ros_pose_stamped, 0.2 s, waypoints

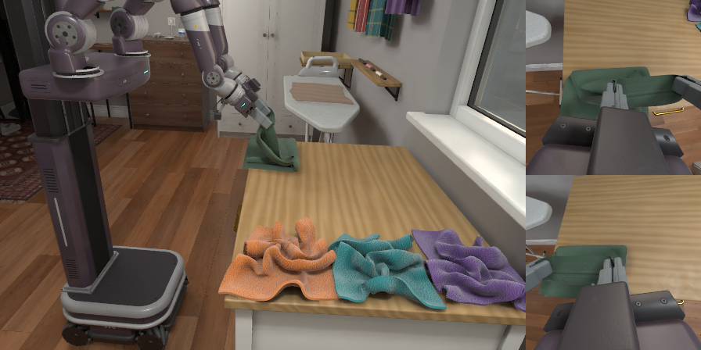R 589 -62 324, 73 17 -66, 23 -97 0, 6. L 579 78 324, 73 -16 -67, -22 -98 0, 4. Base. Camera 658 -1196 680, -6 90 -43, 100 8 3
right_pose: {position: {x: 0.5887, y: -0.0620, z: 0.3238}, orientation: {x: -0.905, y: -0.104, z: -0.409, w: 0.049}}
right_gripper: {position: 0.0062}
left_pose: {position: {x: 0.5788, y: 0.0782, z: 0.3236}, orientation: {x: 0.908, y: -0.099, z: 0.404, w: 0.044}}
left_gripper: {position: 0.0036}
base: {forward: 0.0000, left: 0.0000, turn_left: 0.000}

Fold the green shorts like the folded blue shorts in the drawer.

right_pose: {position: {x: 0.5585, y: -0.0612, z: 0.3006}, orientation: {x: -0.868, y: -0.108, z: -0.480, w: 0.062}}
right_gripper: {position: 0.0048}
left_pose: {position: {x: 0.5498, y: 0.0764, z: 0.3010}, orientation: {x: 0.871, y: -0.104, z: 0.478, w: 0.055}}
left_gripper: {position: 0.0024}
